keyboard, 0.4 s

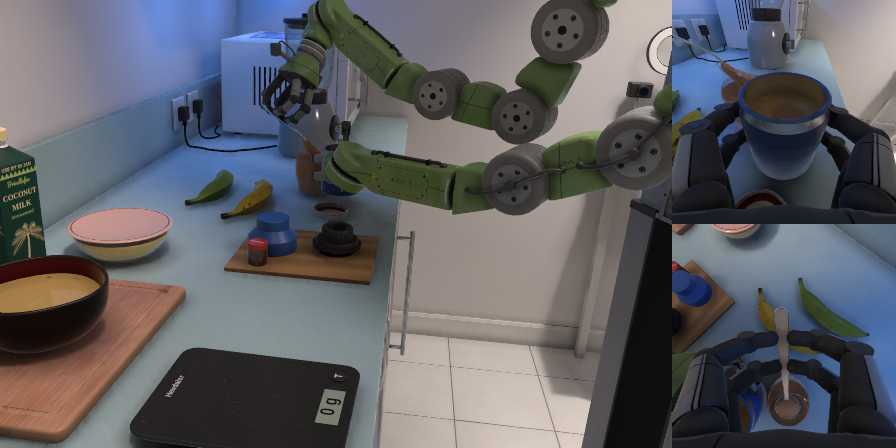R -116 261 1348, -41 84 -35, -61 4 80, 7, tips 18 -12 130, 18 11 130, -18 10 131, -18 -10 131. L 27 359 1338, -5 27 96, 100 0 6, 76, tips 19 46 146, 18 -46 146, -18 -47 147, -18 48 147. Base. Camera 437, 1 34 94, 100 -4 0

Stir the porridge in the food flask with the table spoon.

R> a19 f19 s15 i14 l19 x7 L> x15
